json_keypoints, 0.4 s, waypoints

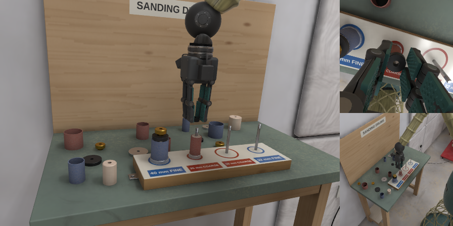R 608 -243 1007, 0 0 -100, -40 -92 0, 24. Camera 198 245 1180, 69 -67 -27, -68 -73 5
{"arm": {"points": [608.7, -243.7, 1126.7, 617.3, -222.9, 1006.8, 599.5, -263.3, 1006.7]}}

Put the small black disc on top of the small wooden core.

{"arm": {"points": [605.6, -242.5, 1125.8, 612.6, -225.5, 1005.9, 598.1, -258.5, 1005.8]}}
